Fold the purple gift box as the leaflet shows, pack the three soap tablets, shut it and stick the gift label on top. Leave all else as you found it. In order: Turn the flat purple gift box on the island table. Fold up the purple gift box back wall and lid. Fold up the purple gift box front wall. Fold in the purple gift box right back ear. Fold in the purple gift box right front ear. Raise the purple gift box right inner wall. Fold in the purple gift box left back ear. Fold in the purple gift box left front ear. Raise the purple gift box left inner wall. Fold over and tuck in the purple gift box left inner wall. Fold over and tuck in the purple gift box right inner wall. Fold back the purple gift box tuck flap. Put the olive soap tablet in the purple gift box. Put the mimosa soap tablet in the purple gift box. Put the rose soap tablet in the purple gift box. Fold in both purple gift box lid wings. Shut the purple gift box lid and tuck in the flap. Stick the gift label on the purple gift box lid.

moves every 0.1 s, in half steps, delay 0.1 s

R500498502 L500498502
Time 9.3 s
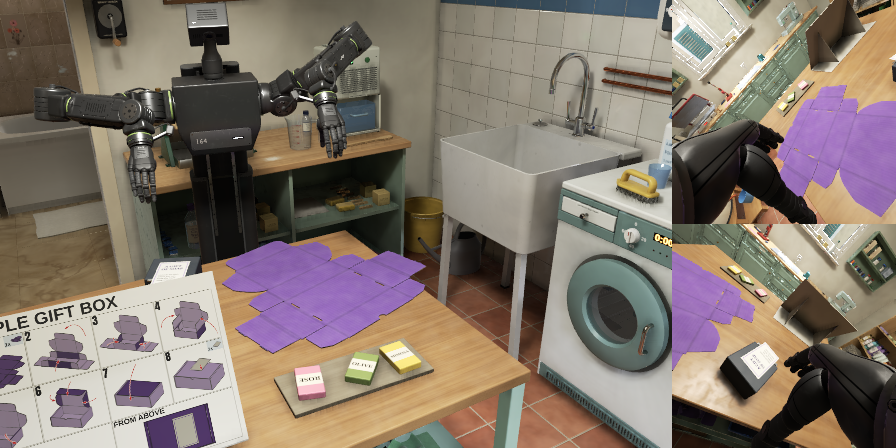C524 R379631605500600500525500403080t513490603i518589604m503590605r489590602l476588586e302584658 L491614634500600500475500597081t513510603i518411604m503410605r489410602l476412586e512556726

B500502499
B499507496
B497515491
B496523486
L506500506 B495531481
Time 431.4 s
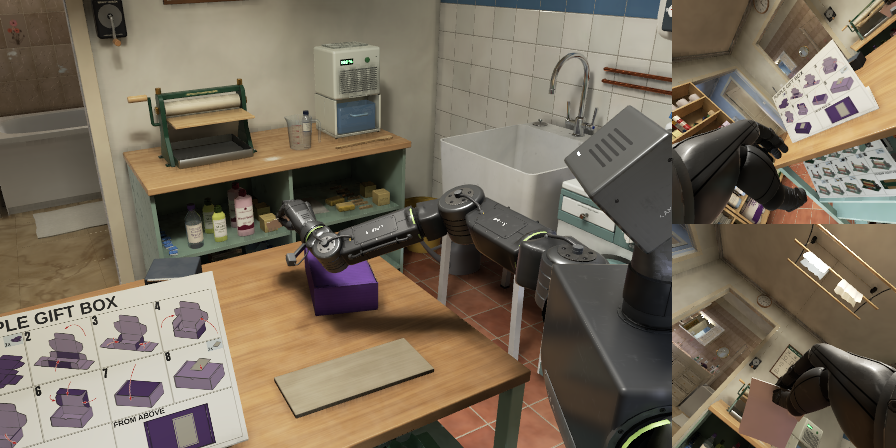C524 R466637573449541576477409534000t512535604i517543606m503545605r490542601l476540591e561615519 L474641366464591522577542453048t513491604i517430605m503430605r489429603l477428592e537608276

B439469507
B443472507
B448474507
B454477506
B460480505
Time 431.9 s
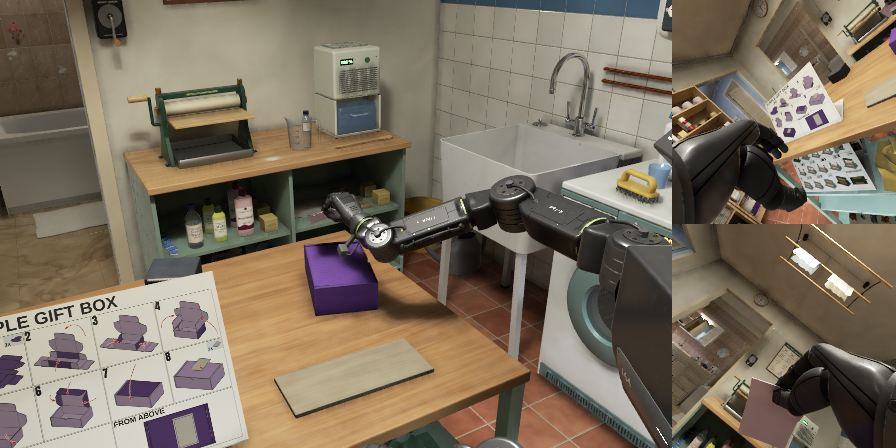C524 R492637582447541574477409533000t512535604i517543606m503545605r490542601l476540591e589615531 L505641375463591521579542455048t513491604i517430605m503430605r489429603l477428592e571608287

B467483504
B474486503
B481490502
B488495502
B495497501
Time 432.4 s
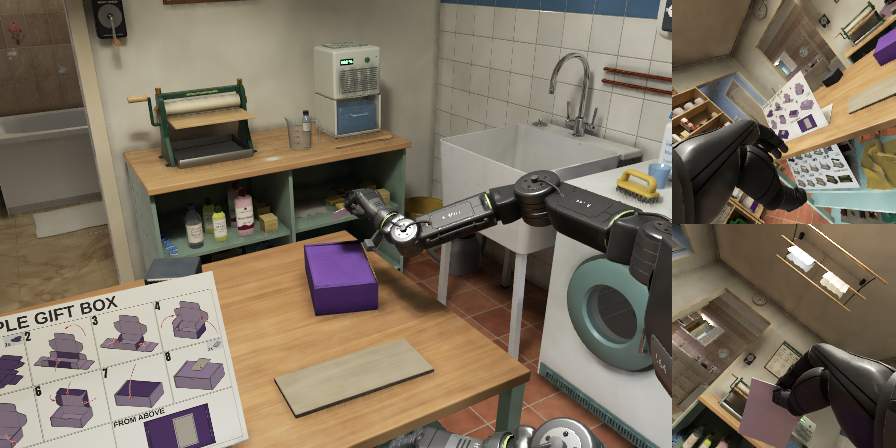C524 R504637587446541574476409533000t512535604i517543606m503545605r490542601l476540591e603615537 L520641380463591520579542455048t513491604i517430605m503430605r489429602l477428592e589608293

B496494501
B491487502
Rt502509497 B484477505
B478468506
B473460507
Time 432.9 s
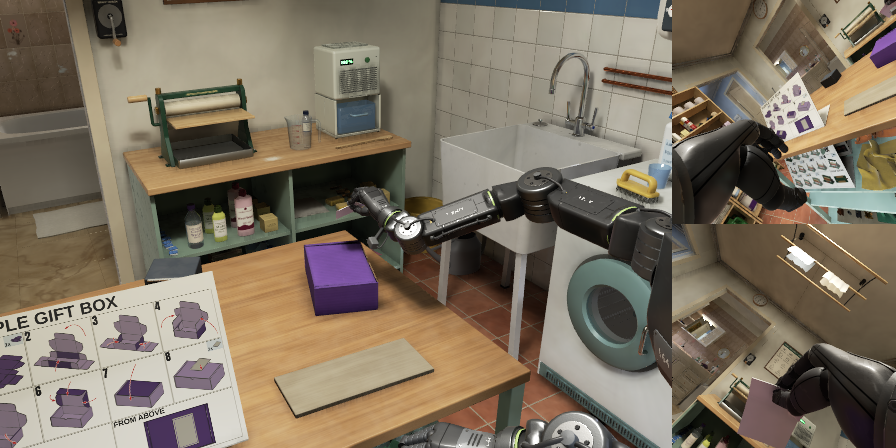C524 R507637591446541573476409532000t512534604i517542606m503545605r490542601l476540591e608615542 L525642384463591521580542456048t513491604i517430605m503430605r489429602l477428592e595608298

B468454508
B465449510
B462445511
B461442511
B460440512
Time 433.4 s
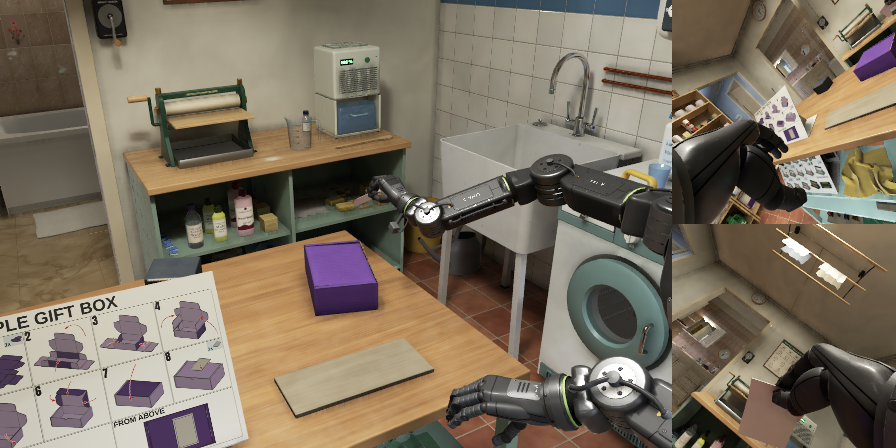C524 R520637611443541572475409532000t512534604i517542605m503545605r490542601l476540591e621615564 L544642405463591519581542459048t513491604i517430605m503430605r489429602l477428592e616608320

B460441512
B460443511
B463446510
B466450509
B470456508
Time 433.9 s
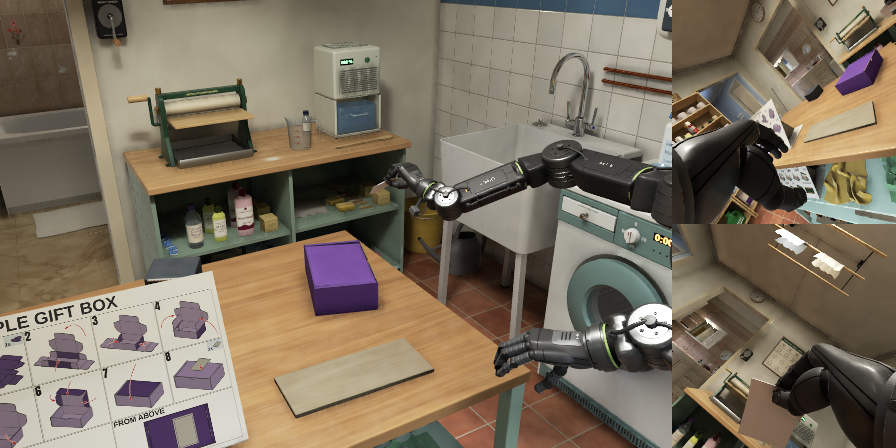C524 R534637635440541569474409531000t512534604i517542605m503545605r490542601l476540591e636615592 L566641430462591517582542462048t513491604i517430605m503430605r489429602l477428592e641608347

B474463507
B480471506
B486480504
B493489502
B498495501
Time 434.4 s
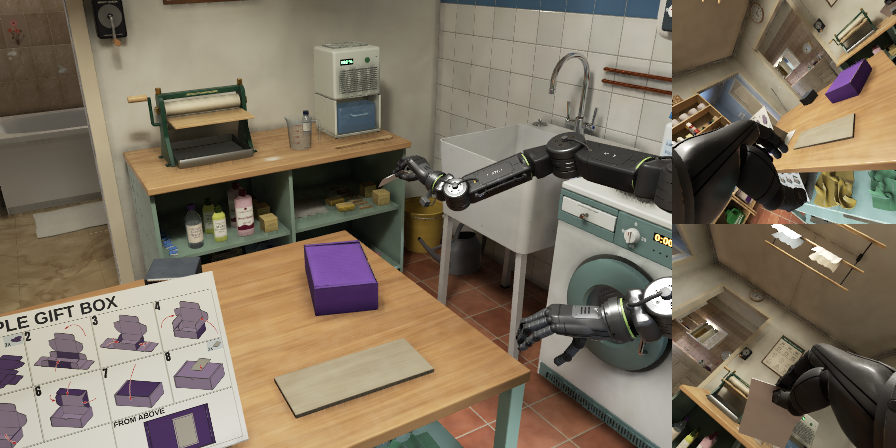C524 R540637648439541568473409531000t512534604i517542605m503545605r490542601l476540591e644615608 L577641444461591516583542464048t513491604i517430605m503430605r489429602l477428592e655608364

B503493501
B507485501
B510476502
B513467503
B516460504
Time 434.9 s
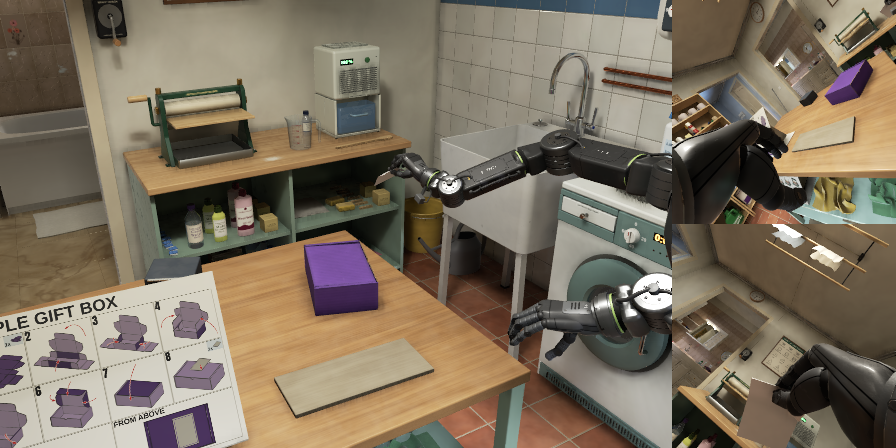C524 R536637653439541568473409530000t512534604i517542605m503545605r490542601l476540591e642615614 L574642449461591517583542464048t513491604i517430605m503430605r489429603l477428592e654608370

B519453505
B522447505
B524442506
B526438506
B527434506
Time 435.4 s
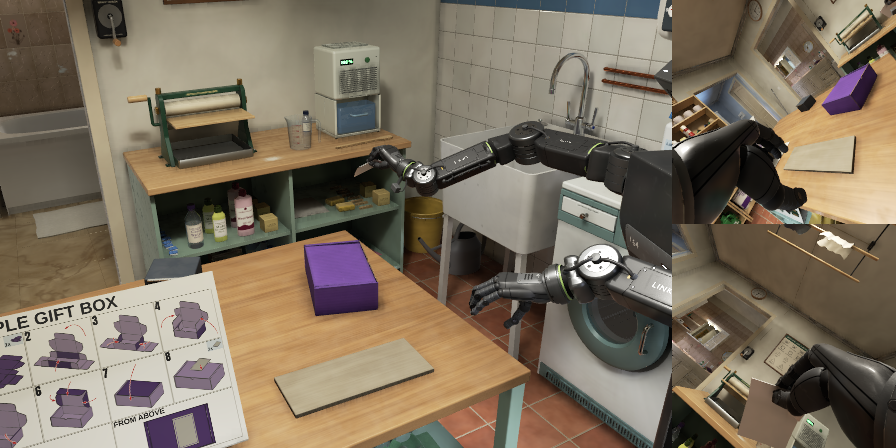C524 R521637676437541567472409530000t512534604i517542605m503545605r490542601l476540591e628615637 L562641473461591516584542466048t513491604i517430605m503430605r489429602l477428592e644608393

B528432506
B528431507
B528431507
B528431507
B527434506
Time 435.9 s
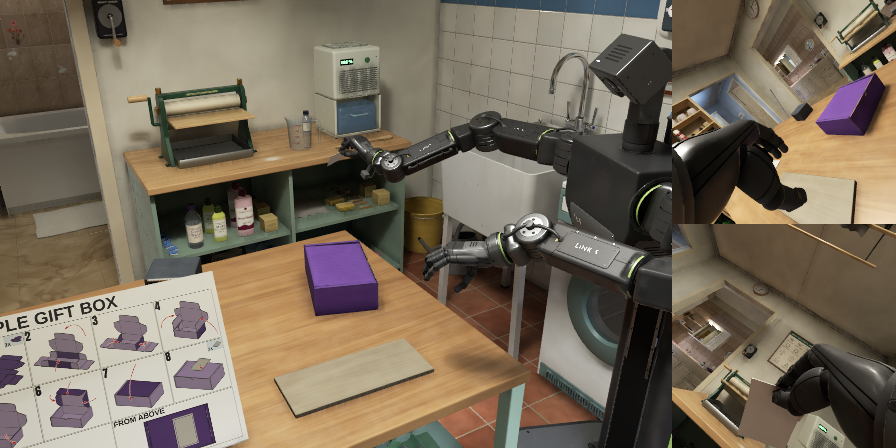C524 R498637709436541565471409529000t512534604i517542605m503545605r490542601l476540591e604615676 L545641507461591515585542468048t513491604i517430605m503430605r489429602l477428592e627608432

B526437506
B524442505
B522447505
B519453504
B517459504
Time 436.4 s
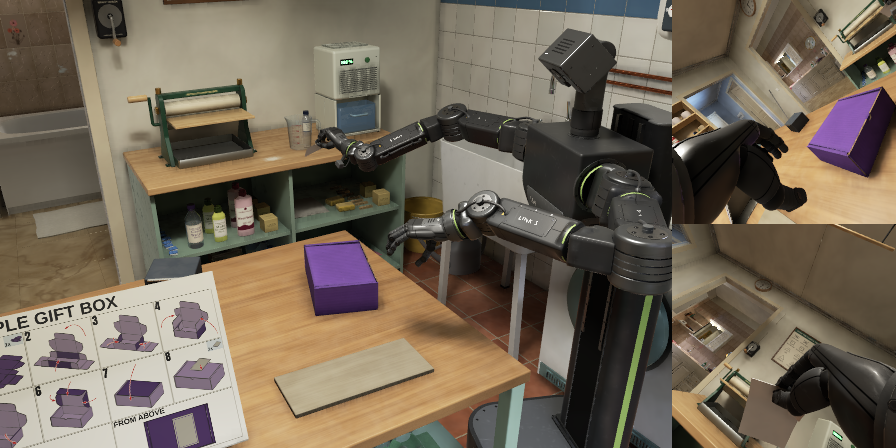C524 R481637732435541564471409529000t512534604i517542605m503545605r490542601l476540591e590615698 L531641530460591514585542469048t513491604i517430605m503430605r489429603l477428592e617608454

B514467503
B510475503
B506484502
B503492501
hold
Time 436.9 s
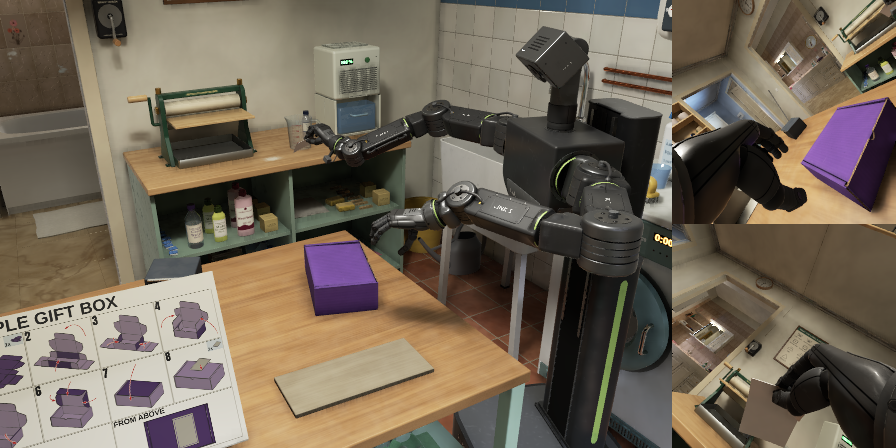C524 R473637743434541563471409528000t512534604i517542605m503545605r490542601l476540591e581615712 L525641542460591514586542470048t513491604i517430605m503430605r489429603l477428592e610608469

hold
hold
hold
R512502450500488500500 L490500506496508498500t500498500i500502500m500502500r500502500l500501500
R522502397500474500500 L482502507494516494500t500495500i500505500m500505500r500505500l500504500
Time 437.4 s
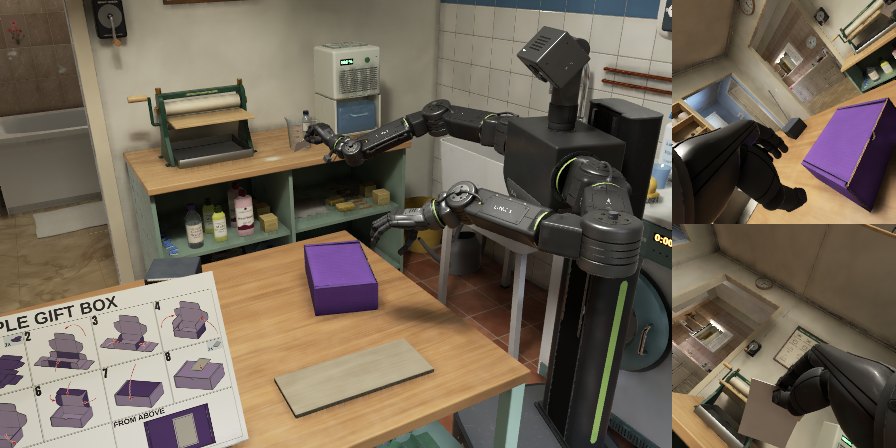C524 R473637743434541563471409528000t512534604i517542605m503545605r490542601l476540591e580615712 L525641542460591514586542470048t513491604i517430605m503430605r489429602l477428592e610608469

R532502353500464502500 L472502509492524492500t500495500m500505500l500504500
R534502337500458502500 L470502511490526492500t500499500i500501500m500501500r500505500l500505500
R534502333500458502500e522498513 L467502513490528492500t500488498i500506499m500503499
R534502331500456502500e514496509 L466502513490528492500t500499500i500502500m500502500l500501500
R534504331500456502500 L466502513490528492500t500492499i500504500m500503499
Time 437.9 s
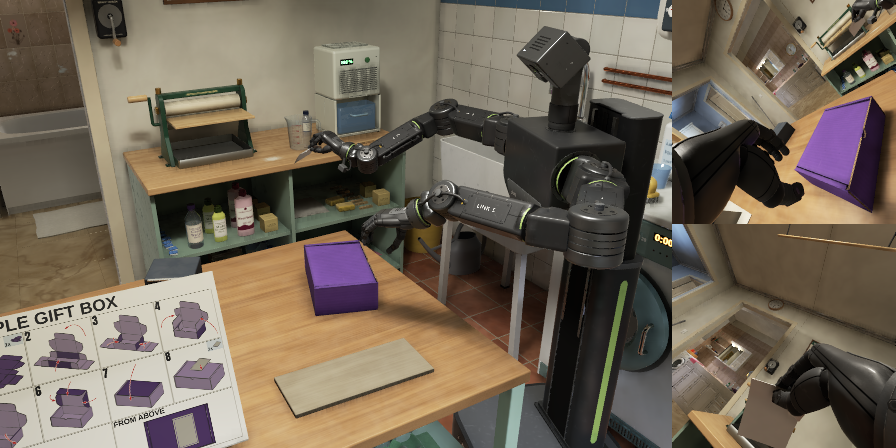C524 R478638711420540544465408520000t512534604i517542605m503545605r490542601l476540591e587615716 L519642544469594514581534453032t513481604i517438605m503436605r489436603l477435592e603605472

R534506331500456502500 L467502513490528492500t500503501i500499501m500501500
R532504331500456502500 L467500513490526492500
R530504331500456502500 L467502513490526492500
R526504331500456502500e463502481 L466502513490526492500t500502500
R522504331500456502500e453500474 L466502513490528492500
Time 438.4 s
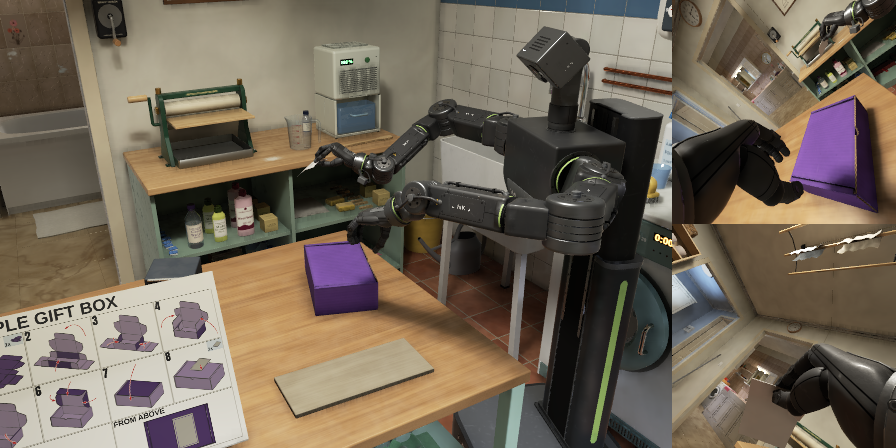C524 R484639678410539519462408509000t512534604i517542605m503545605r490542601l476540591e585616715 L512643547478597512573525436034t513484604i517437606m503437605r489436603l477434592e594602477

R518504329500454502500e443500466 L467502515490528492500
R516504328500454502500e437502460 L467502515490528492500
R520506329500454500500e436500456 L467502515492528492500
R522506331500456500500 L467502515492528492500
R526504331500456500500 L467502515490528492500
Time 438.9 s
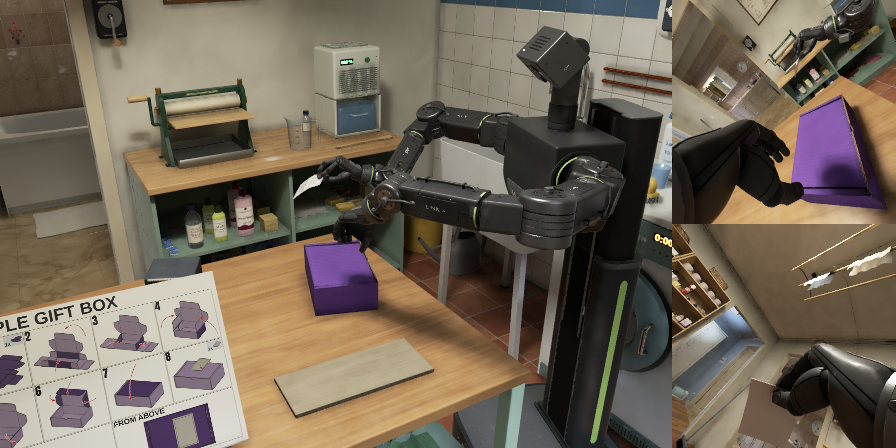C524 R486640647408539495461408499000t512534604i517542605m503545605r490542601l476540591e576616709 L506644549485598510562517423035t513484604i517437606m503437605r489436603l477434592e587602482

R528504331500458502500m501498500e432508439 L467502515490528492500
R530504333500458502500e432508433 L467504515490528490500
R534504335500458502500e433508425 L467504515490526492500
R540506335500458502500e437508424 L469504515490526492500
R544504338500458502500e441506422 L469502515490526492500
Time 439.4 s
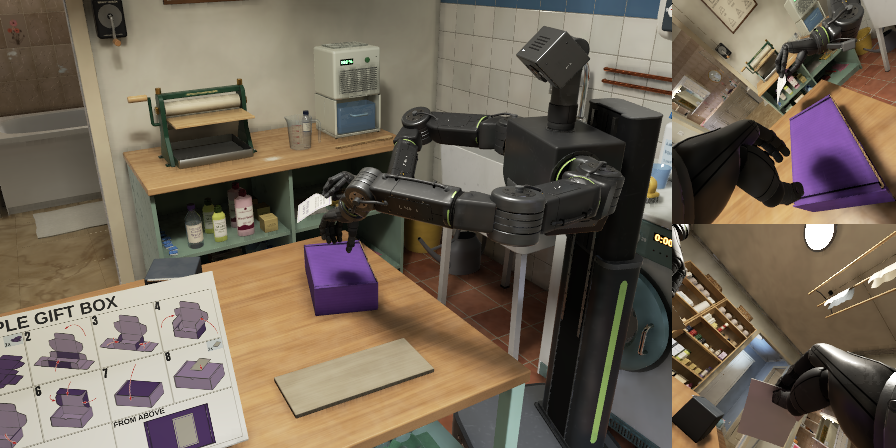C524 R493642610414538467464408487000t512534604i517542605m504545606r490542601l476540591e560618694 L498645552494600505546507411035t513484604i517437606m503437605r489436603l477434592e575605494

R548504344500458502500e445506418 L469502515490526492500
R545504356500460500500 L471502515490524492500
R534502393500470500500 L480502511494518494500
R523500433 L490500508496512498500
R513498468500490500500 L498498504
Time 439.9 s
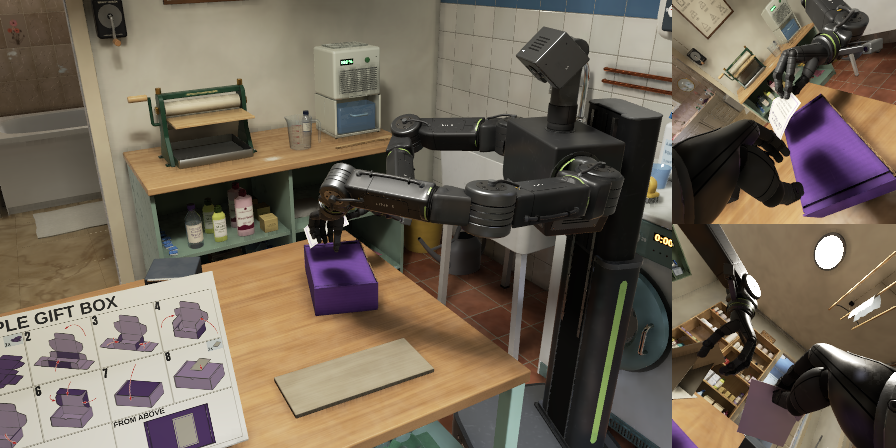C524 R500643584423538448469407479000t512534604i517542605m504545606r490542601l476540591e552619681 L493646555500600501532501405035t513484604i517437606m503437605r489436603l477434592e567606505

hold
hold
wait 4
R502498502
hold
Rt503509497m500497498
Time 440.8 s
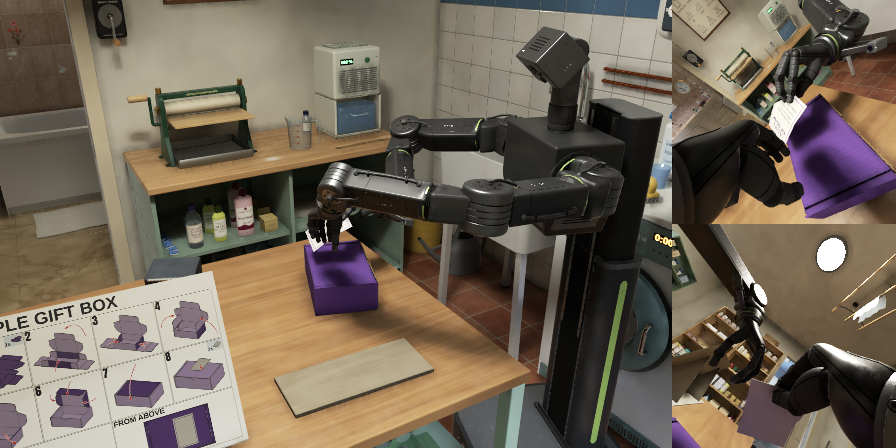C524 R501643582424538446469407478000t512534604i517542605m504545606r490542601l476540591e551619680 L493646555500600500531500405035t513484604i517437606m503437605r489436603l477434592e567606505

hold
hold
R508520500488506500500 L502504510
R512542502478512499500 L499510520
R518560503468518497500e505594472 L497516528
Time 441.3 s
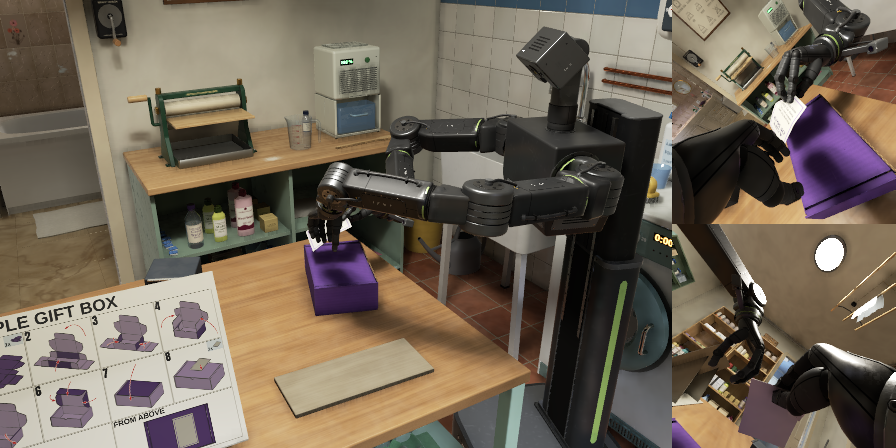C524 R501645583423536447468407483000t512534604i517542605m504544605r490542601l476540591e551622679 L493646556500600500531500405035t513484604i517437606m503437605r489436603l477434592e567606506

R518564503466518497500e513606472 L495518532
R514554503474514497500e517592479 L495518532
R512544502e517568487 L497518532
R510534500e514546495 L497516532
R510530500502500500500e514534501 L497518532
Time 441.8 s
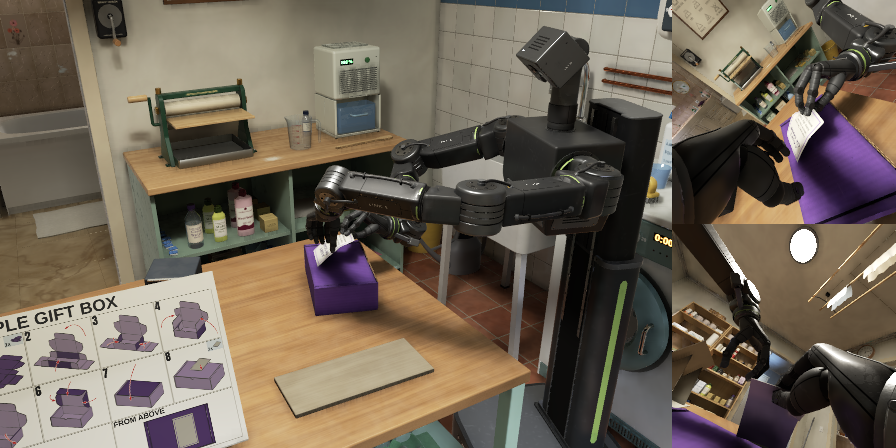C524 R503655583420529448466406500000t512534604i517542605m504544605r490541601l476540591e553637676 L491650561500600500531500405035t513484604i517437606m503437605r489436603l477434592e565607509

R510528502506498502500e514528505 L497518532
R512530502508494502500e514522509 L497518532
R514532503512492502500 L497518532
R514530503514490503500 L497518532
R514532501518488501500 L497518532
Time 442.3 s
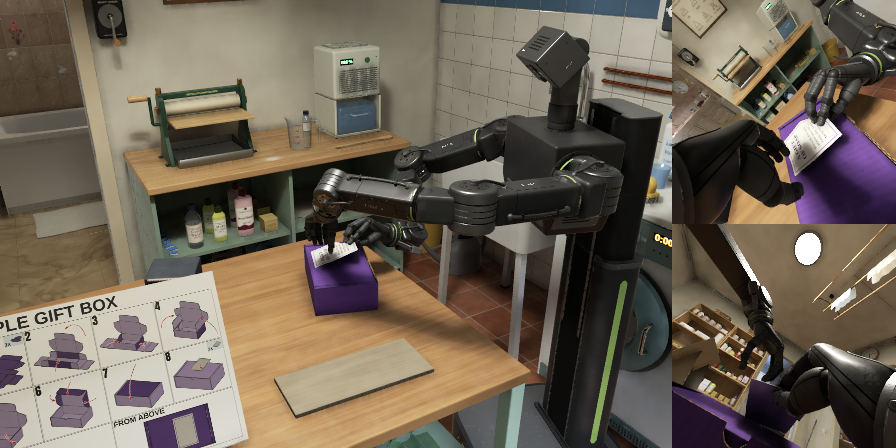C524 R505661583421531447467406495000t512534604i517542605m504544605r490541601l476540591e556642677 L490653568500600500531500405035t513484604i517437606m503437605r489436603l477434592e563609514

R512530500518488501500 L497516530
R508522500514490501500 L499512522
hold
hold
hold
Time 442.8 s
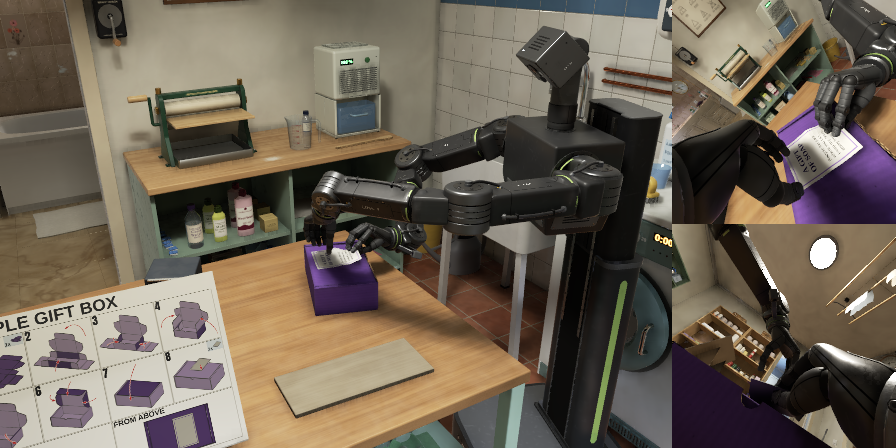C524 R507666584424535445468406484000t512534604i517542605m504544605r490541601l476540591e557642679 L489656572500600500531500405035t513484604i517437606m503437605r489436603l477434592e561611517

L502498500500502500500
hold
hold
hold
hold
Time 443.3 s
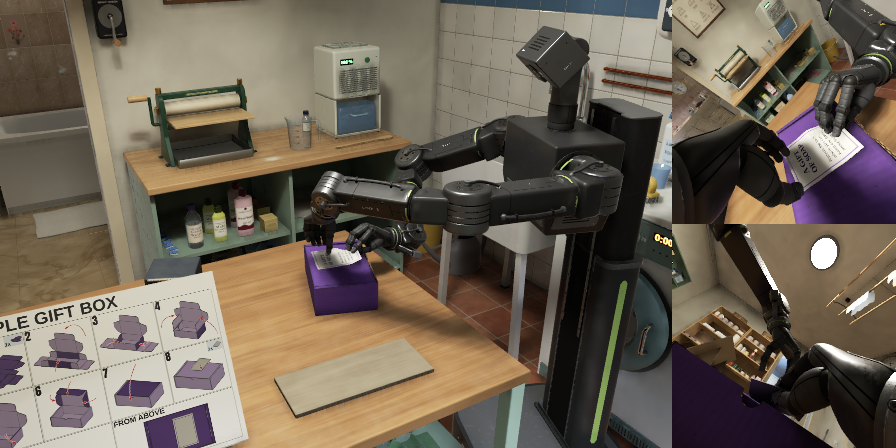C524 R507666584424535445468407484000t512534604i517542605m504544605r490541601l476540591e557642679 L489656572500600500530500405035t513484604i517437606m503437605r489436603l477434592e561611518

R504498498500506502500
R504496498498512500500
R504496498498518500500
R504496498498518500500
R504496498498514500500
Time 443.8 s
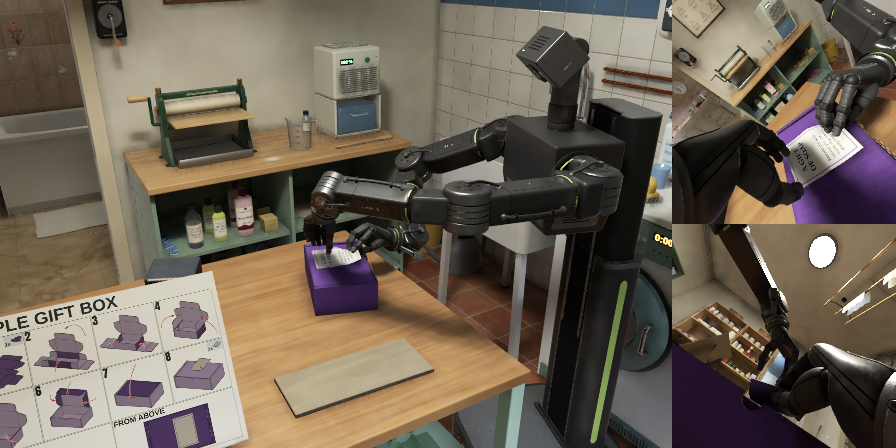C524 R507666584421535450467406487000t512534604i517542605m504544605r490541601l476540591e557643678 L489656572500600500530500405035t513484604i517437606m503437605r489436603l477434592e561611518

hold
R502498500
hold
hold
L501518516
L501536534
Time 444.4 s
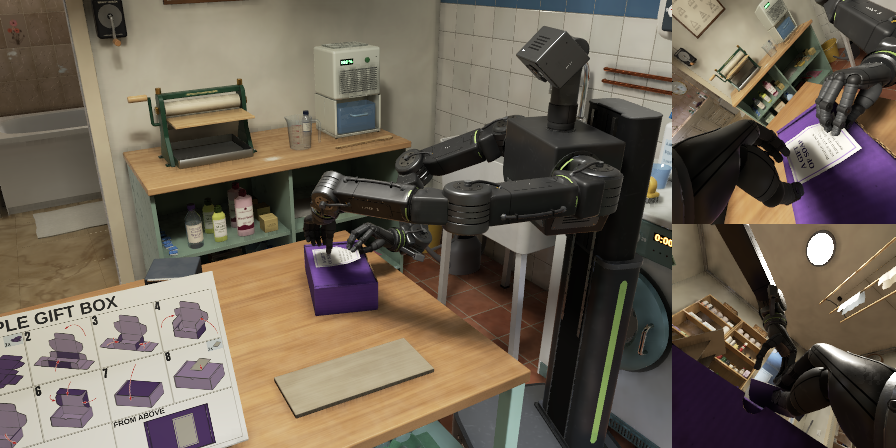C524 R507665583419534453467406489000t512534604i517542605m504544605r490541601l476540591e557645677 L489656572500600500530500405035t513484604i517437606m503437605r489436603l477434592e561611518

L500552550e488524542
Re504508500 L498556552e488524546
L501550540
L501538522
L504528508
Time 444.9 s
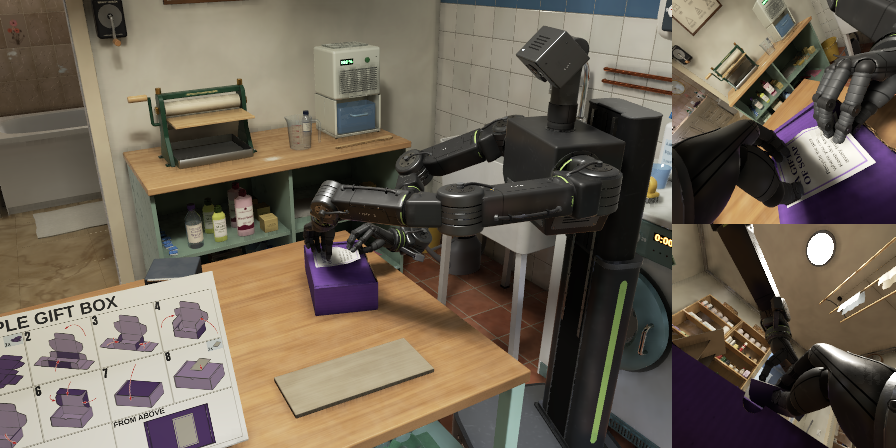C524 R507665584419535453467406489000t512534604i517542605m504544605r490541601l476540591e557645677 L488665580500600500530500405035t513484604i517437606m503437605r489436603l477434592e559615524

L504524502
Rm499500500
L502516498m500499501
hold
Rt502510497m500499499 Li501499500
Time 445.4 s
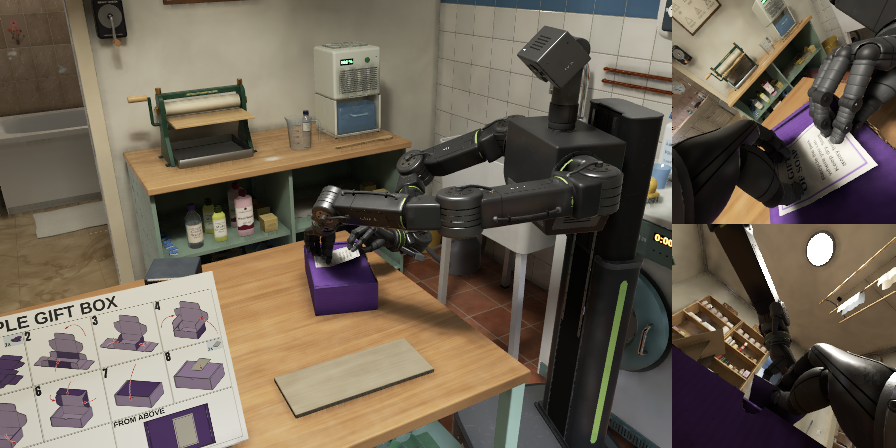C524 R507665584418534453467406489000t513533604i517542605m503543605r490541601l476540591e558645677 L489668581499600501530501405035t512485604i517438605m503438605r489436603l477434592e559616526

Lm500498501
hold
Rt501505499i500496499
Rt500500499i500501500m500500501 Lt500499501
Rt500499499m500501500r500501500l500501500 Li500498501m499497502
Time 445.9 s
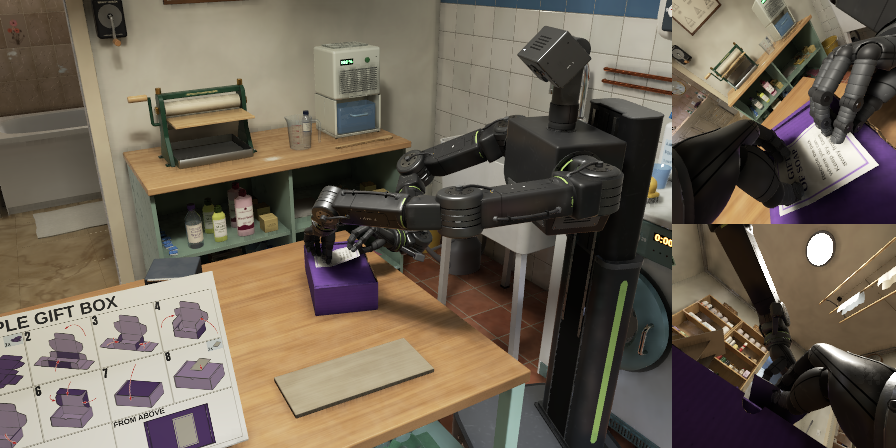C524 R507665584418534453467406489000t513533604i517542606m503543604r490541601l476540591e558646677 L489668581499600501530501405035t513485604i518438605m504438605r489436603l477434592e559616526

Rt500498499i500502500m500502500r500502500l500502500
Rt500499500i500504501m500503500r500503500l500503500 Li500498500
Rt501498500i500505501m500504500r500504500l499504500 L502516498
Rt501495500i500512500m500506500r500508500l500507500 Lm499497501
Rt501495500i500511500r500507501l500508500 Li500499500
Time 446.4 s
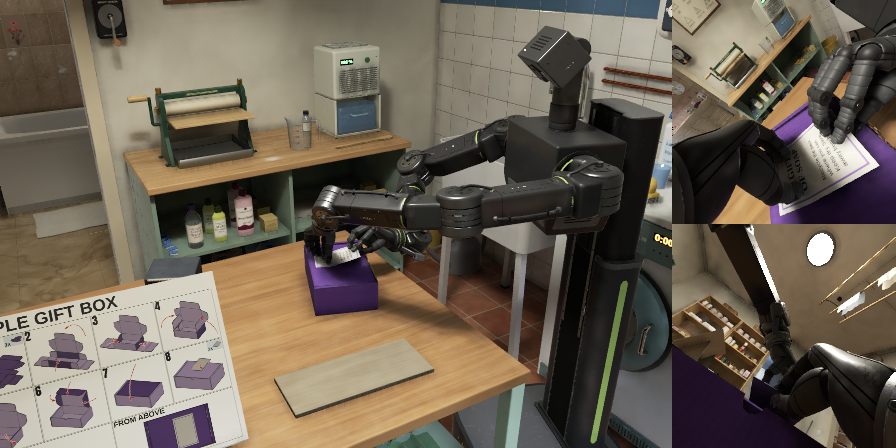C524 R507665583418534453467406489002t512530604i517542605m503546605r490544601l476543591e558646677 L489668581499600500530500405035t512484605i518436605m503438605r489436603l477434592e559616526

Rt501495500i501508500m500503501l500507500 Li500501500
Ri501502500l500506501 Lm500496502
Rr500501500 Li500502500
Rl501502500
R506502500
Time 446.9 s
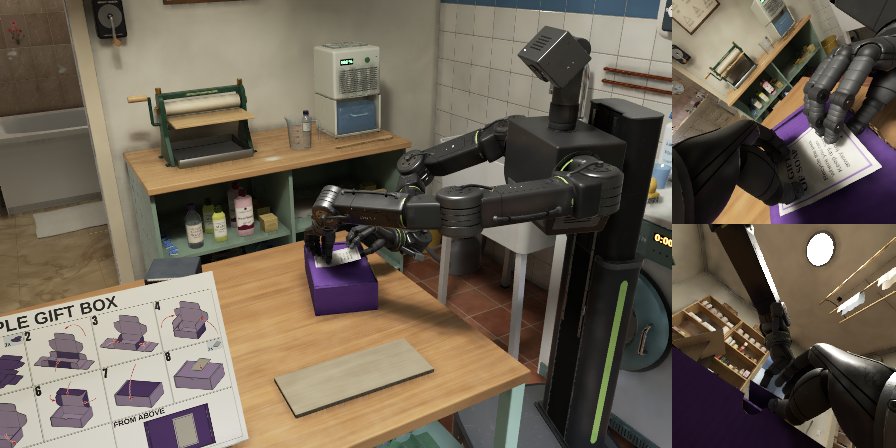C524 R507665584418534453467406489014t513524604i518552606m503551605r490552602l476553592e558645677 L489668581499600500530500405035t513484605i518436605m503438605r489436603l477434592e559616526

R514502503t500500501
R526500503e516518511 Lm500495502
R536498505t501500500e523528517 Lt500500499
R544496510e531532525
R554490514502498498500e533526531
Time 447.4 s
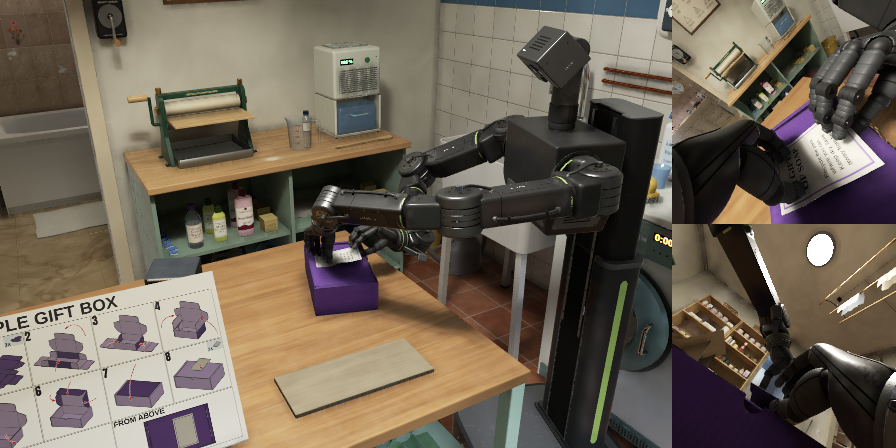C524 R510665584418535454467406489014t510525605i518552606m503551605r490552602l477553591e560649679 L488668582499600500530501405034t514484604i518438605m504438605r489436603l477434592e559616526

R545478538510492490500e532490559 Lt498501500m499494502
R525462571521486479500t505502499e534438599 Li499499500
R504450604531478469500e545390632 Lm498494502
R489442626535474461500t502503500e563360642 Lt497501501i499498501
R486446614531476465500t499502500
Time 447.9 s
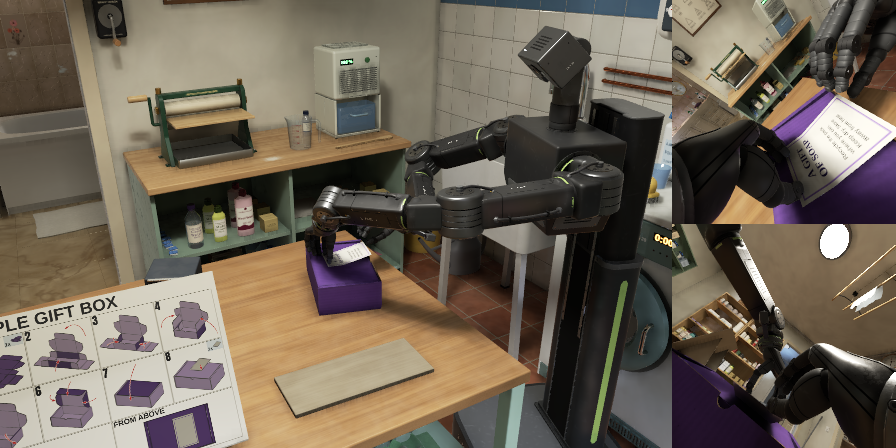C524 R515660595426548453458412476013t514525604i518552606m503551605r490552602l477553591e565643691 L489668582499600501530501405034t513484604i517438605m503436605r489436603l477434592e559617526

R491460582521482473500 Li500498501
R496476544513490484500 Lt497502500
R497488518 Lm500496502
Li501497500
hold
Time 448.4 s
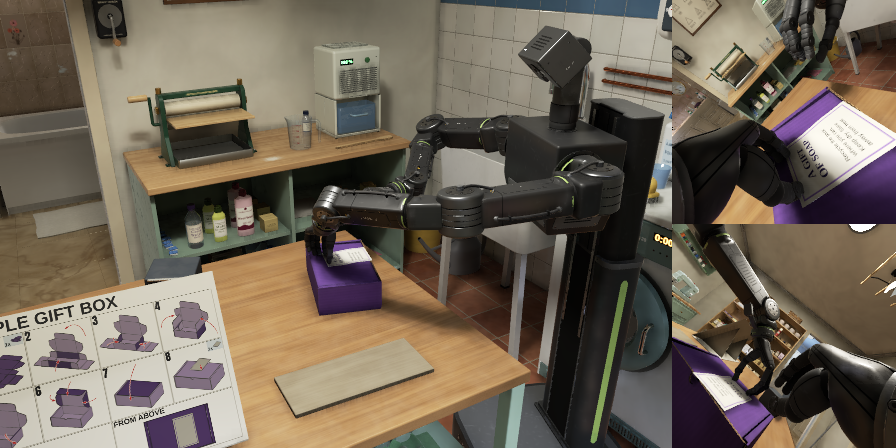C524 R514654609439564453449423461012t513527604i518552606m503551605r490552602l477553591e575626707 L489668582499600501530501405034t513484604i517438606m503436605r489436603l477434592e559617526

R500500500 Lt497503501
Li500497500m500496502
R498502498500502498500
R488504490507512482500 L500516496498500500500i500501500
R479508481515524463500 L500514496498500502500
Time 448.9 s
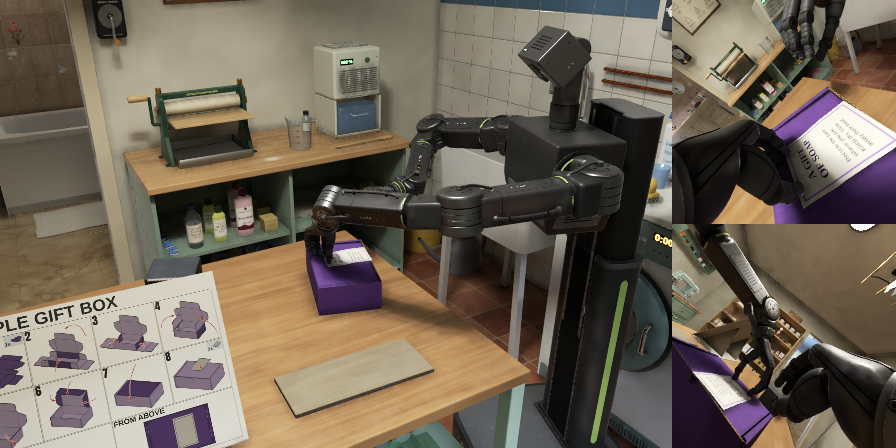C524 R514654609440565454448424461012t513527604i518552606m503551605r490552602l477553591e575625708 L489668582499600500530500405036t513484605i518435605m503437606r489436603l477434592e559616526

R473512473524532447500 L502514496500500504500m501496501
R471516471528536439500e419438429 L502514494500500504500
R471518471530538437500e417432419 L502512494500500506500t496502500i500502500
R471518471530538437500e421432409 Le502508490
R471518473530538437500 L502512496500500506500m500497501
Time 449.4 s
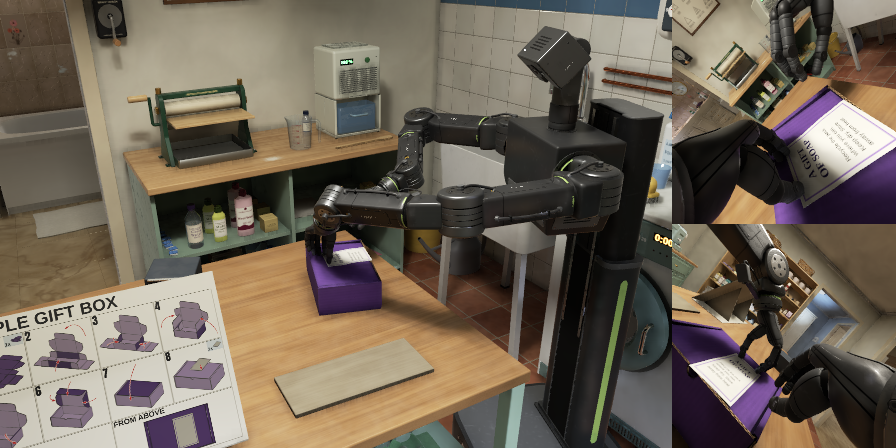C524 R509658605459588476418453467012t513527604i518552606m503551605r490552602l477553591e563617698 L489668582497600499531500405036t513484605i518436605m504435606r489436603l477434592e559616524

R471520473528538439500 L502510496500500506500t496503499
R477530475524532449500 Lm499498500
R483542479517524461500 L502508496500502506500t496503499i499502500m499499500
R490546488511514476500
R496540494 L502506496498500506500t499500500
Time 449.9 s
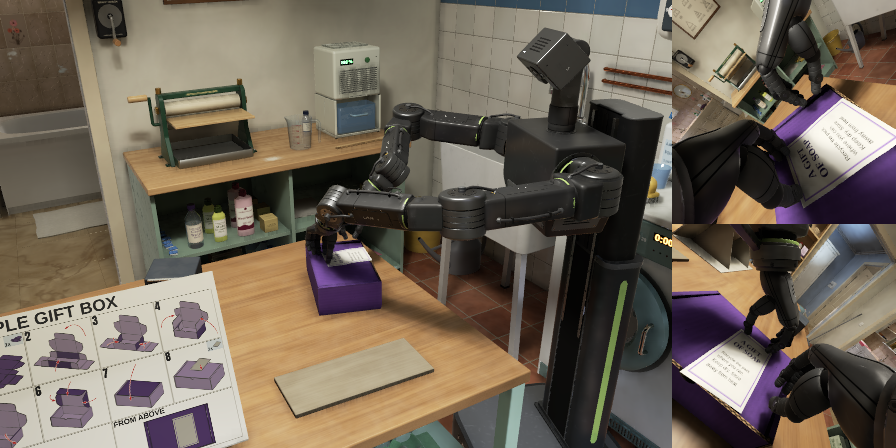C524 R504665601492600498402491483012t513527604i518552606m503551605r490552602l477553591e551610679 L489668582493600500531502405039t510486604i518436605m503434606r489436603l477434592e560616522

R500532498 L502506496498500506500t502492499i500505499m500503499
R502524500 L500504496498500506500t503484498i500508499m500506499
R502518500 L496504494498502504500t504480496i500511498m500507498
L492504494498504502500t502488498i500508499
L488504494498506500500t500512503i500495501m500497501
